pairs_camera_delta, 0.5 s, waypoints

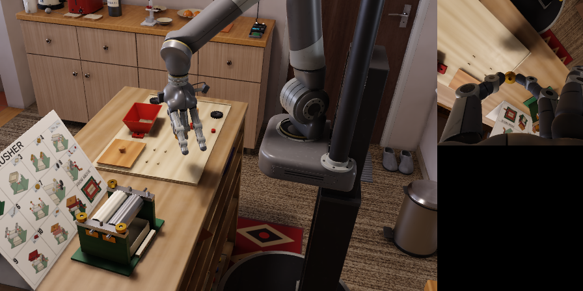R -126 -42 1384, -3 84 54, 43 50 -75, 19, tips 0 -22 175, 30 121 160, 0 20 177, -30 126 156. Base. Camera 877, 4 -85 -53

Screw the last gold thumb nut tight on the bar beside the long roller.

position x=-39 y=+71 z=-126 rotation rx=+0.7 ry=-27.2 rz=-17.0 grip=-14 thumb thumb_x=+0 thumb_y=+18 thumb_z=-7 index index_x=+0 index_y=+4 index_z=-4 middle middle_x=+0 middle_y=-29 middle_z=-13 ring ring_x=+0 ring_y=+0 ring_z=+0 | base forward=+0 left=+0 turn_left=+0.0
